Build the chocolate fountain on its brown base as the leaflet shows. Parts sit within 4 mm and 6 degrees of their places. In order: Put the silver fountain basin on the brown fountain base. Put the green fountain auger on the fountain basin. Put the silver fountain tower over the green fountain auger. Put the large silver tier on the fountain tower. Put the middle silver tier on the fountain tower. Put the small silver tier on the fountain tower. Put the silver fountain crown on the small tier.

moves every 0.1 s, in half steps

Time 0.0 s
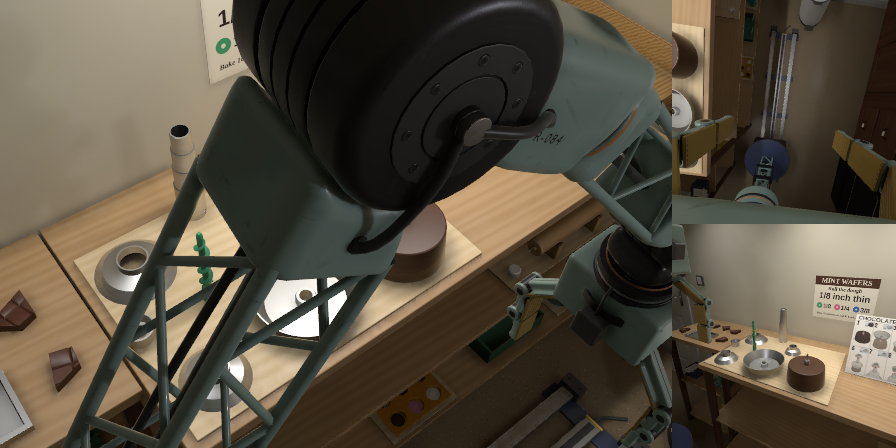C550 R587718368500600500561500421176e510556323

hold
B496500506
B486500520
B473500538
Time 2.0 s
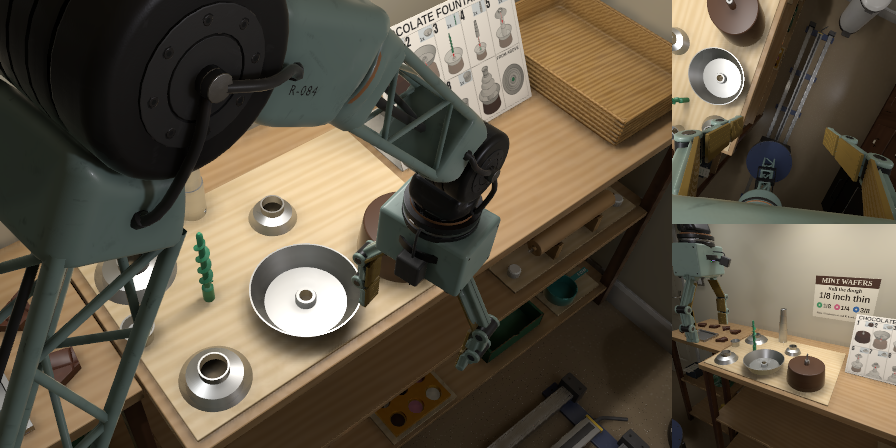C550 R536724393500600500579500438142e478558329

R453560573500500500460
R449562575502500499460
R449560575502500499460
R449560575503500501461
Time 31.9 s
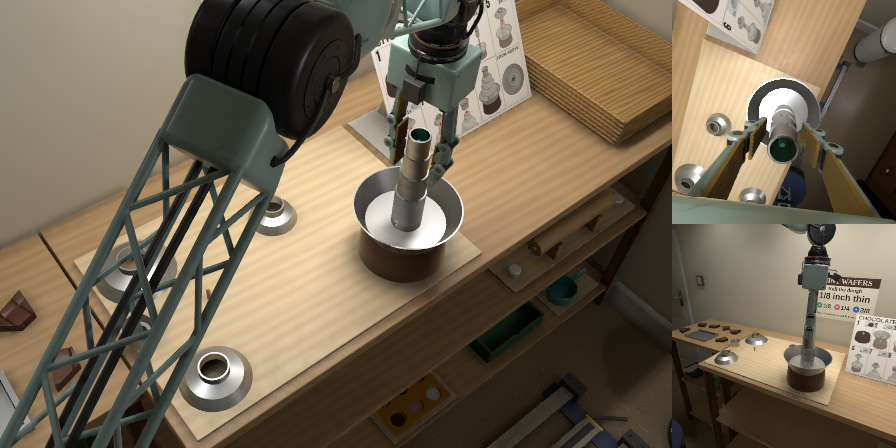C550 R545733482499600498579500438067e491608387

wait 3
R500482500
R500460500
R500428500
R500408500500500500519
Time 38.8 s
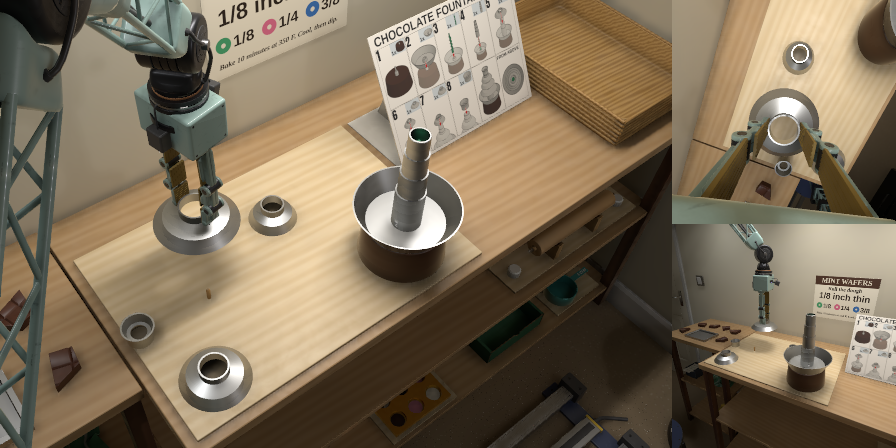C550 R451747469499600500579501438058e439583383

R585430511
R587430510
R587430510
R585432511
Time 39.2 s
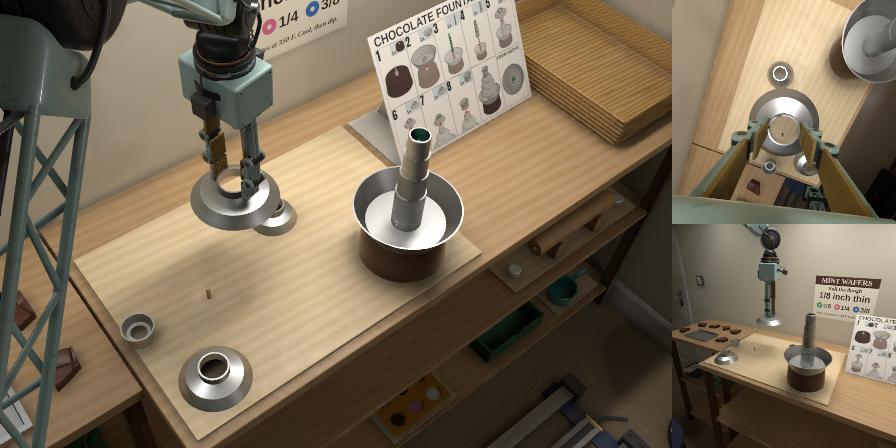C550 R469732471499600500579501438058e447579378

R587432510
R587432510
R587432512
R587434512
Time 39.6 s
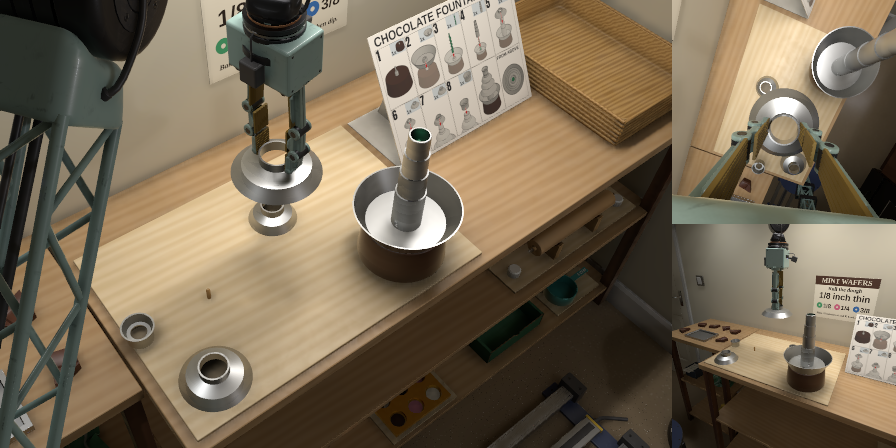C550 R488717473499600500579501438058e456578374

R587436512
R589436511
R592438512
R592442512
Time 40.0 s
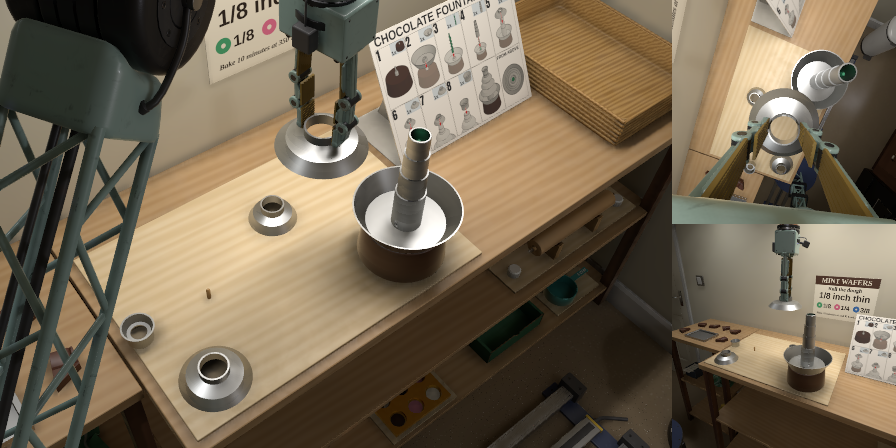C550 R507704475499600500579501438058e464579373

R595444513
R596448512
R599456513
R604470513
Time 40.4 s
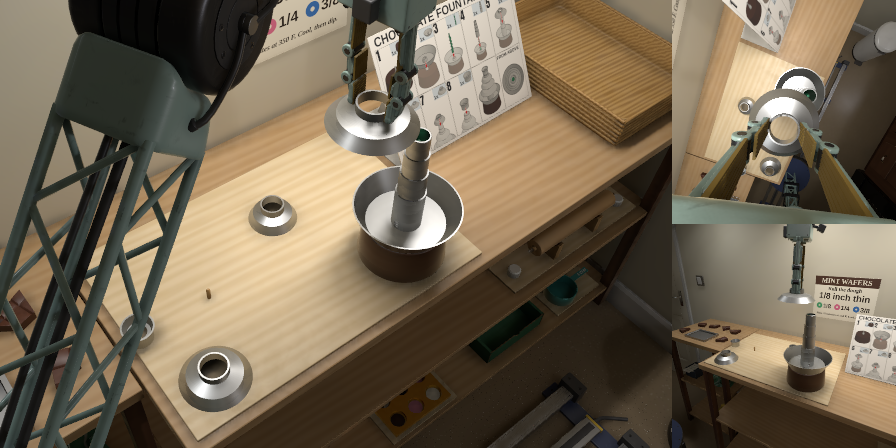C550 R527693478499600499579501438058e474584374

R602488514
R584520513
R560550509
R529554506
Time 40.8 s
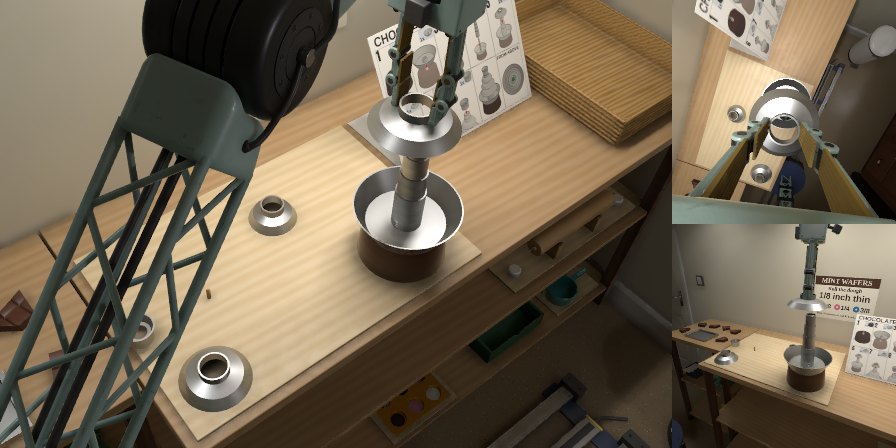C550 R543698479498600499579501438058e485594379

R511540504
R501520502
hold
hold
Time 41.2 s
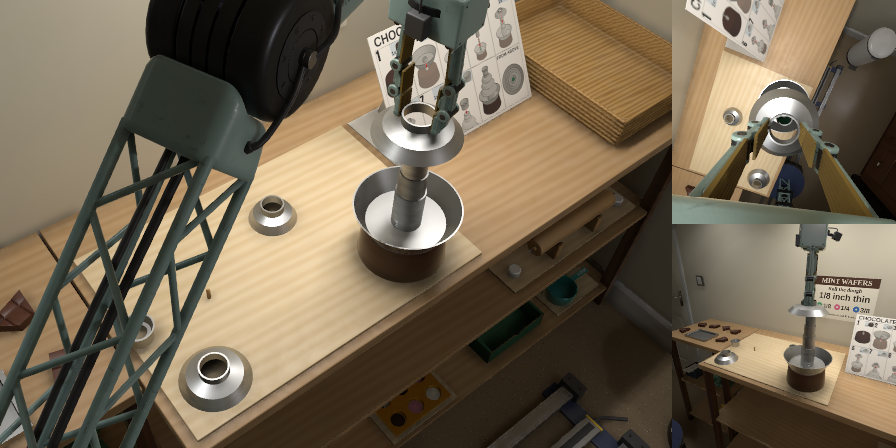C550 R543702480500600500579500438058e486595379

hold
R502514504
R506530508
R509554514
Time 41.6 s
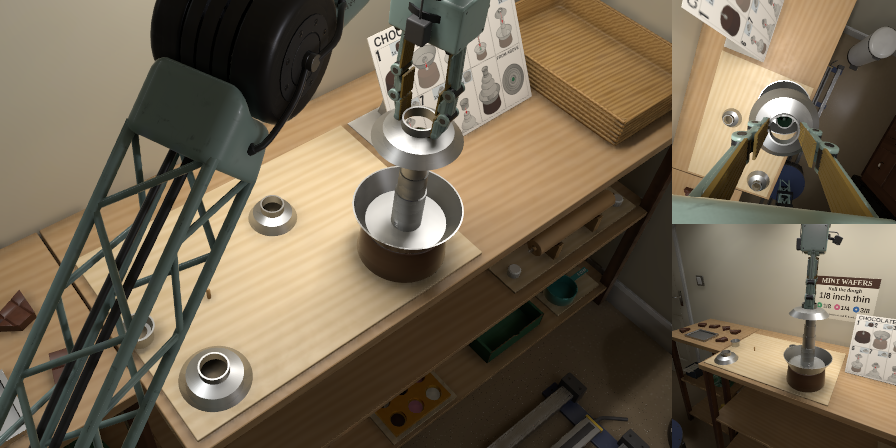C550 R544706481500600500579500438058e487597380

R509572514
R507584510
R504586503
R500572500
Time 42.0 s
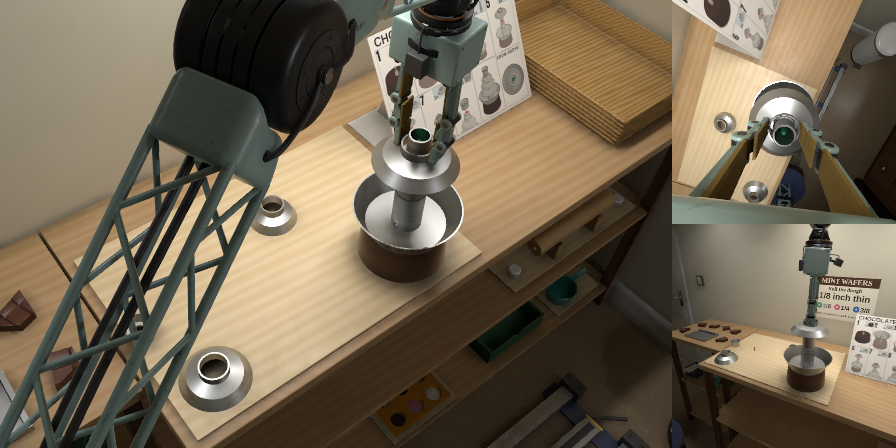C550 R545723482499600499579500438058e489604385

R499556498
R500536500
R500522500
R500510500
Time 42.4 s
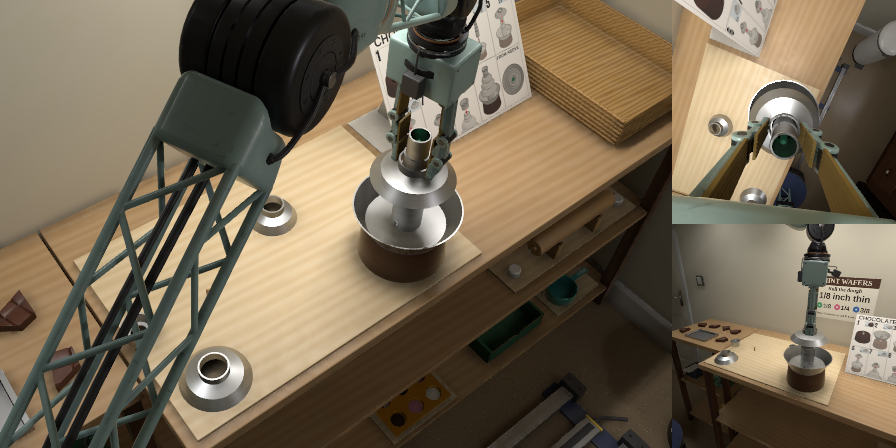C550 R545731483500600500579500438058e490606386

hold
hold
hold
R500502500
R500504500
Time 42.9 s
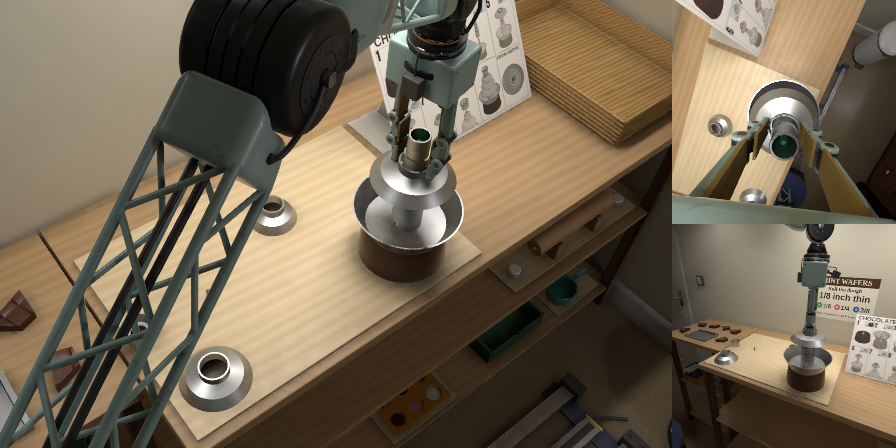C550 R545731482500600500579500438058e490606386

R500508500
R500514500
R500526500
R500536500
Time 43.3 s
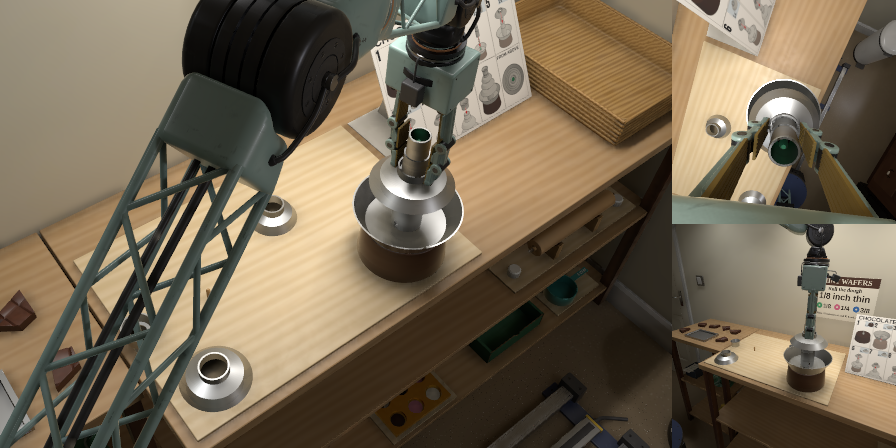C550 R545735482500600500579500438058e491607387

R500546500
R500548500
R500538500
R500522500502500499500
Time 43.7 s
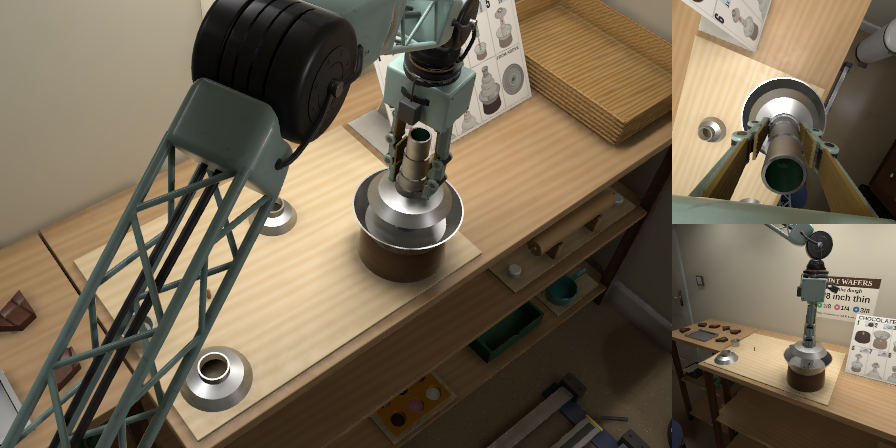C550 R545744482500600500579500438058e492611389

R500510500
R500504500
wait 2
R500502500500500500524
hold
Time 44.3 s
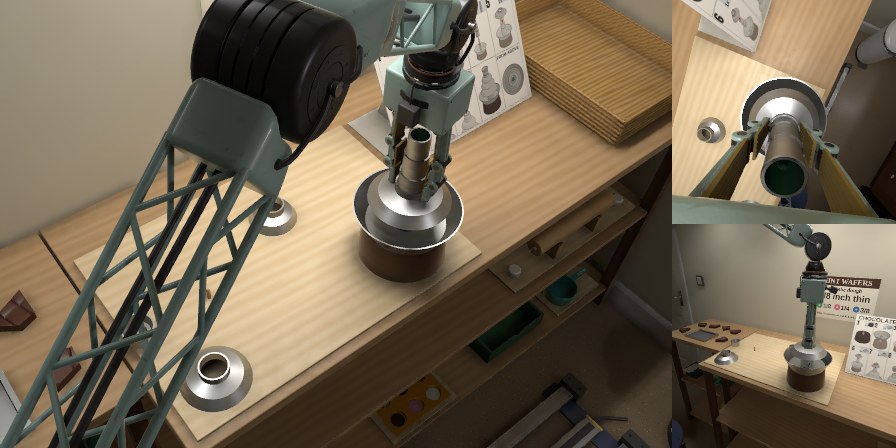C550 R545745482500600500579500438058e492611389

hold
hold
hold
hold
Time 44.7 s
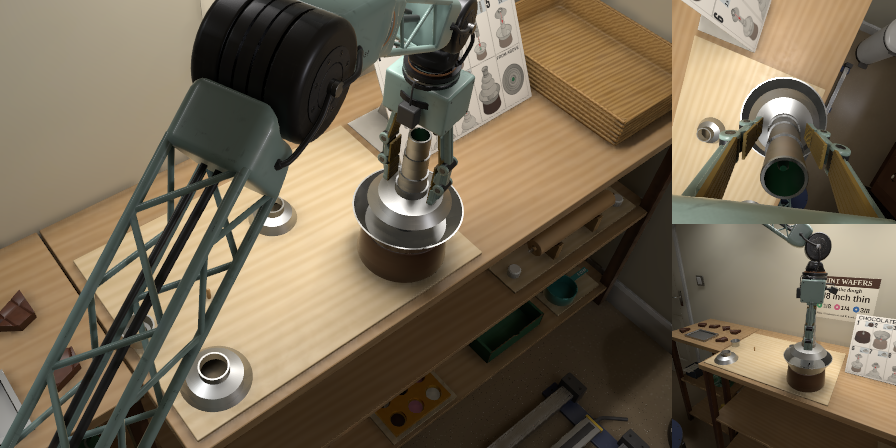C550 R545745482500600500579500438082e492611389

hold
hold
R500482500
R500458500
R500426500
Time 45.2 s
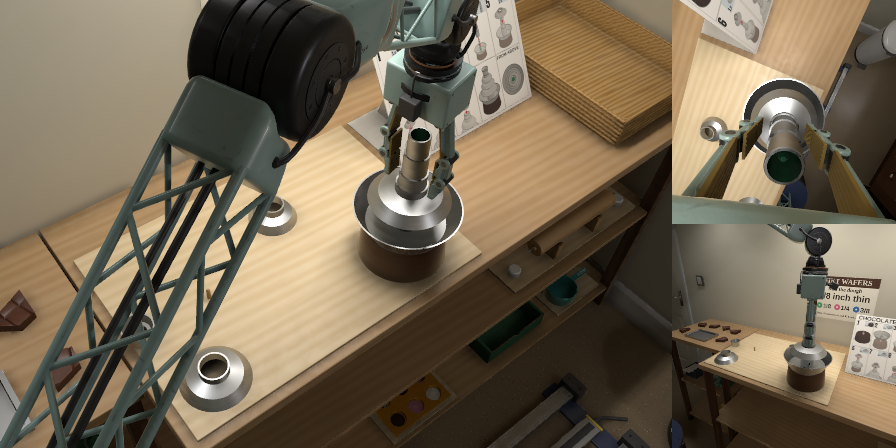C550 R545739482500600500579500438082e491609388

R500404500
R500392500
R499390498498500501497
R491400491
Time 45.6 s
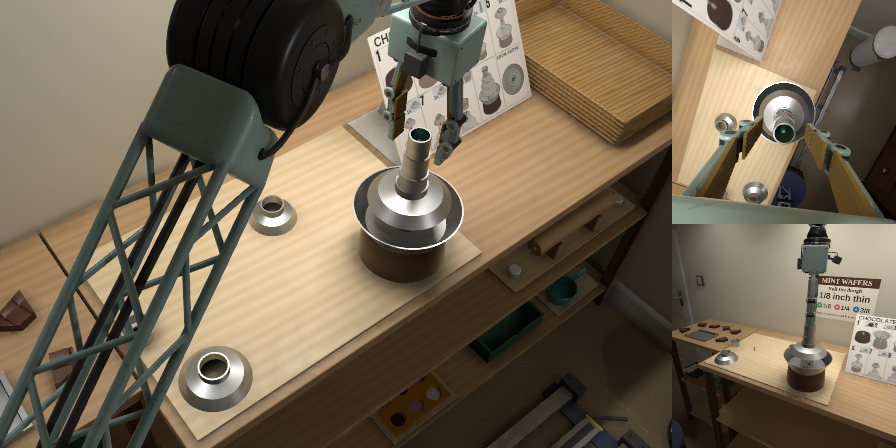C550 R545717482500600501579500438080e488601384

R478416482
R452460461
R432508441
R422540433
